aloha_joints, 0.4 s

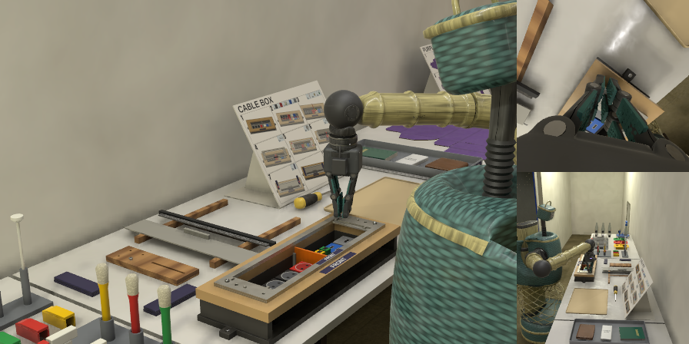R joints 109 51 90 125 108 96 -51, 567 -156 95, 0 -1 -100, -81 -58 1, 7. Torso joints 366. Base. Camera -621 964 698, 77 -57 -30, -60 -80 -2
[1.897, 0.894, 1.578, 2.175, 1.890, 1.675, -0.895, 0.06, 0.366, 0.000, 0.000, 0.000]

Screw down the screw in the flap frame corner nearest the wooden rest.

[1.967, 0.900, 1.504, 2.192, 1.917, 1.631, -0.077, 0.00, 0.366, 0.000, 0.000, 0.000]
